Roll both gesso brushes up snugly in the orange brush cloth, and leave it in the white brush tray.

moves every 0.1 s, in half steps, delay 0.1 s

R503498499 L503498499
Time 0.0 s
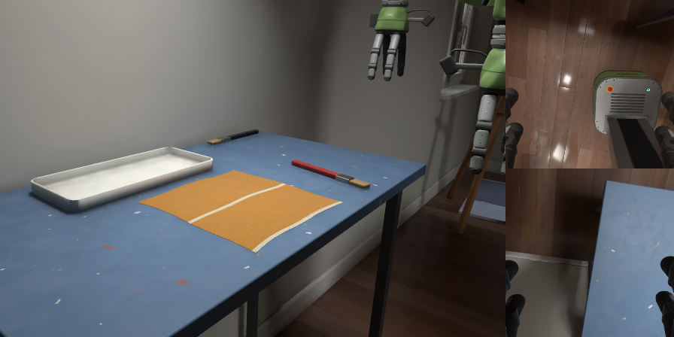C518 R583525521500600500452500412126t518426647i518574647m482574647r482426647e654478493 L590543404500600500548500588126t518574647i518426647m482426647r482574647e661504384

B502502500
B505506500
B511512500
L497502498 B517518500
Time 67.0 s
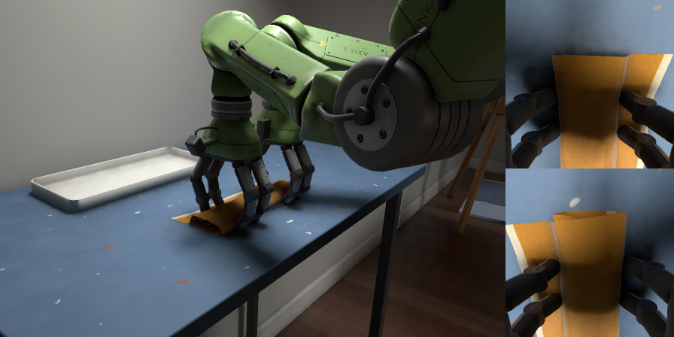C518 R514571436500600500580500440054t519466647i518536647m482535647r482465647e590515427 L495571410500600500420500560054t519533646i518463646m482464646r482535646e536519346

Rt500506500i500495500m500495500r500505500 Lt500496500i500505500m500505500r500495500
Rt500506500i500495500m500495500r500505500 Lt500496500i500505500m500505500r500495500
Rt500506500i500495500m500494500r500505500 Lt500496500i500505500m500505500r500495500
Rt500506500i500495500m500494500r500505500 Lt500496500i500505500m500505500r500495500
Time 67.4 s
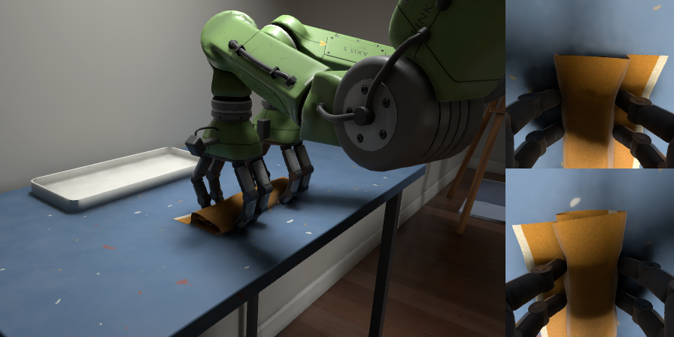C518 R513571436500600500580500440044t519473647i518533647m482531647r482470647e590515427 L495571410500600500420500560046t519529646i518467646m482468647r482530646e536519346

Rt500506500i500495500m500494500r500505500 Lt500496500i500505500m500505500r500495500
Rt500507500i500494500r500505500 Lt500496500i500505500m500505500r500495500
R503504499t500502499i500494500m500494499r500505500 Lt500495500i500505500r500495500
Rm500493499r500506500 Lt500495500i500505500r500495500
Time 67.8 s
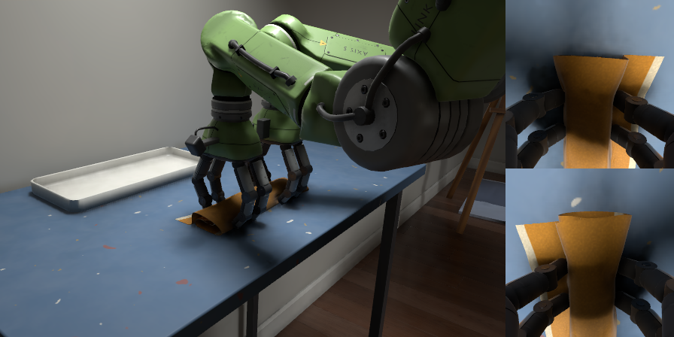C518 R513571436499600500580501440040t519475648i518531647m482530648r482474647e590515427 L494571410500600500420500560040t519526647i518470647m482470647r482526647e536519346

Ri500498499 Lt500497500m500506500r500495500
Rr500502499 Lt500499500i500506500r500494500
Ri500497499m500497499r500503499
R503504499t500508498i500489498m500489497r500511497 Lt500499499m500507499r500498499
Rt500513496i500482495m500482495r500519494 Lt500497499i500503499m500503499r500496499
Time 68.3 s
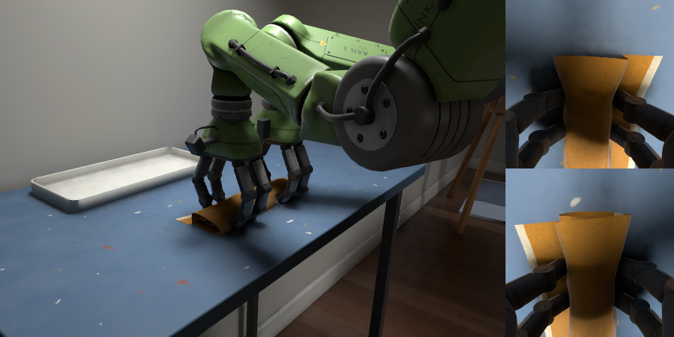C518 R513571436499600500580500440040t519474647i518530647m482529647r482473647e590515427 L494571411500600501420499560040t519526647i518470647m482470647r482526648e536519346

Rt500517494i500477493m500476492r500524492 Lt500491497i500511497m500511497r500488496
Lt500486496i500518495m500518495r500481494
Rt500516495m500477493 Lt500483495i500524493m500523493r500476492
Li500523493
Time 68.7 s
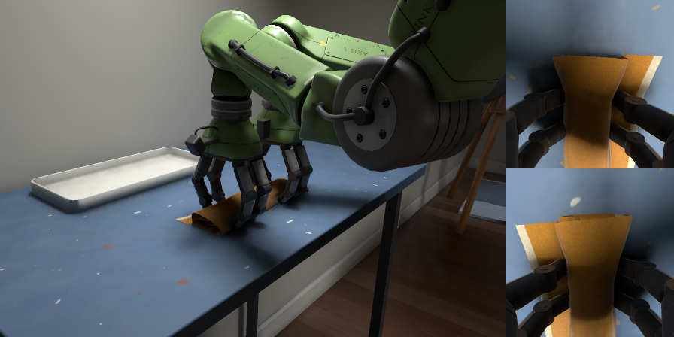C518 R513571436499600500580500440038t519475647i518529646m482528646r482474646e590515427 L494571411500600500420499560039t519526647i518471647m482471647r482525647e536519346

Lt500483495
hold
R506502497 L506504494
hold
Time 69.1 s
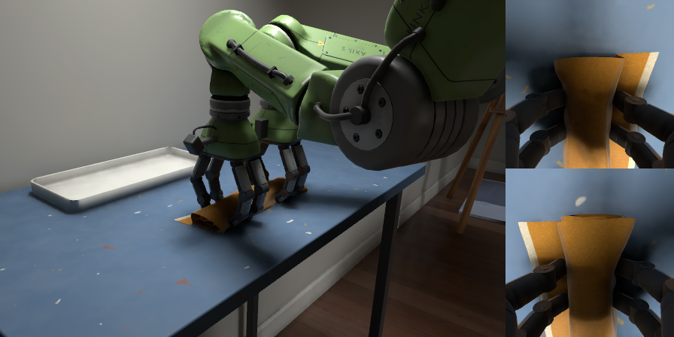C518 R512571436499600500580501440038t519474647i518528646m482527646r482474647e590515427 L494571411499600501420499560037t519526647i518473647m482472646r482526647e536519346

L507504492
R509504496
hold
hold
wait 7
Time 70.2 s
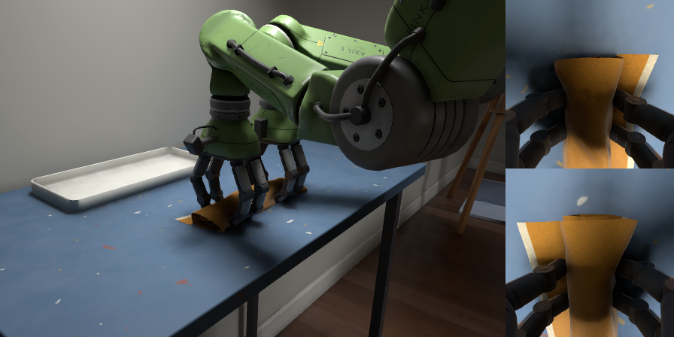C518 R512571437499600500580501440038t519474647i518527646m482527646r482474647e589515427 L494571411499600501420499560037t519526647i518473646m482472646r482526647e536519346

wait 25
R508500498 L503502495
R505498498 L500500496
R505498498 L500498496
R506496497 L503496495
R509494496 L507494492
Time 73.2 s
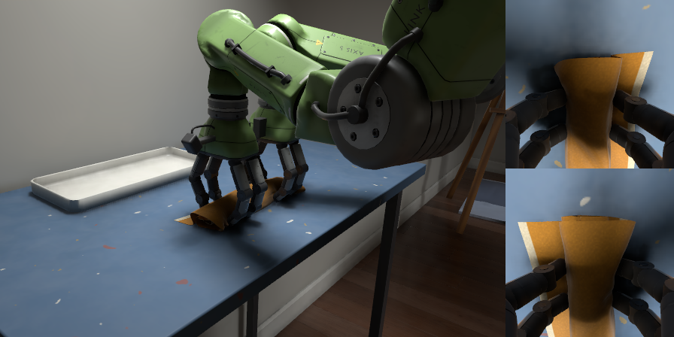C518 R512571437499600500580501440038t519474647i518527646m482527646r482473647e589515428 L493571412499600501420499560037t519526647i518473646m482472646r482526647e535519347

R510492494 L508492493
R510488494 L507488492
R507484495 L506484494
R507480495 L505480496498498499500
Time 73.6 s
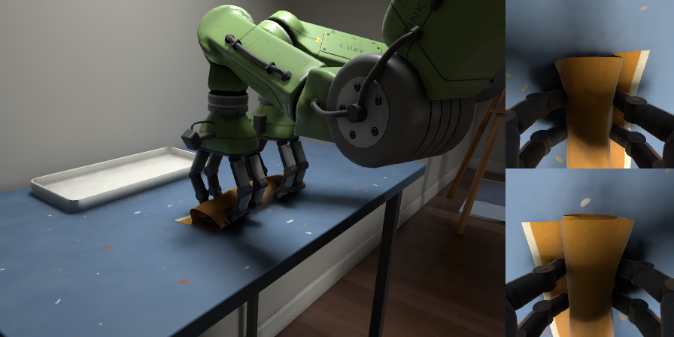C518 R512569437499600500580501440037t519474647i518527646m482527646r482473647e589515428 L493569412499600501420499560037t519526647i518473646m482473646r482526647e535518347

R507476495 L505476496
R506470497 L503472495
R504470497 L503470495
R504470497 L502470497
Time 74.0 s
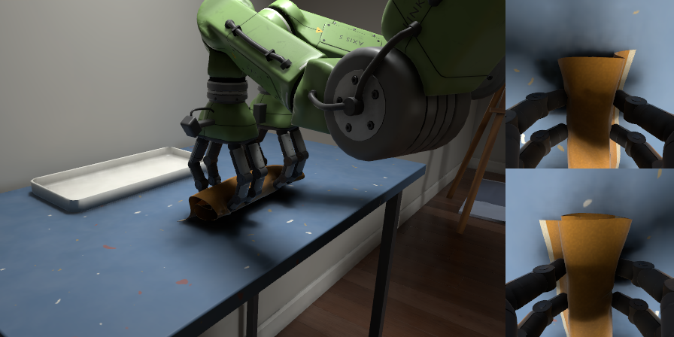C518 R511564437499600500580501440037t519474647i518527646m482527647r482473647e588514428 L493564412500600501420500560037t519526647i518473646m482473646r482526647e535517348

R504470497 L501472498
R503474499 L501476498
R503480499 L501480498
R506488497 L502488497
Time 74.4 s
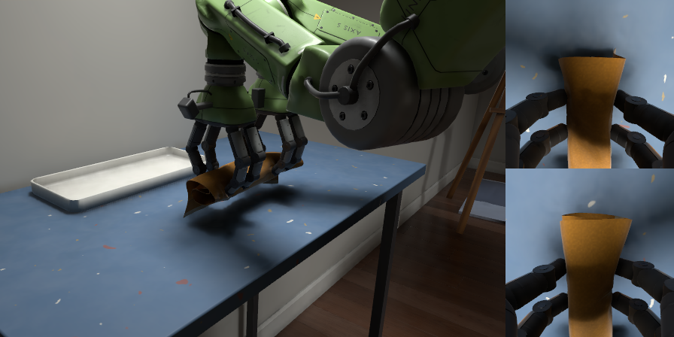C518 R511558438499600500580501440037t519474647i518527646m482527646r482473647e586512428 L492558413500600501420499560037t519526647i518473646m482473646r482526647e533515349

R507494495
hold
hold
hold
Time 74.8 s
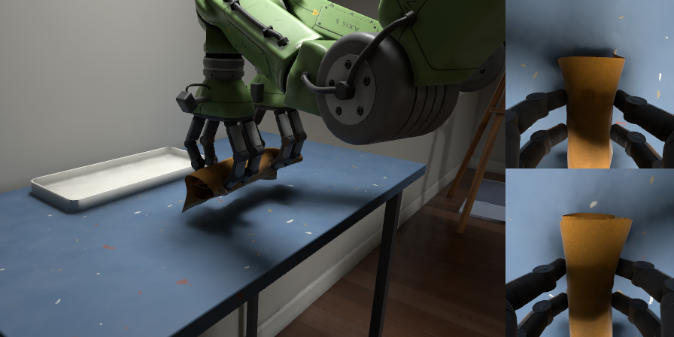C518 R510557439499600500580501440037t519474647i518527646m482527646r482473647e586511428 L491557413500600501420500560037t519526647i518473646m482473646r482526647e533514350

hold
hold
hold
hold
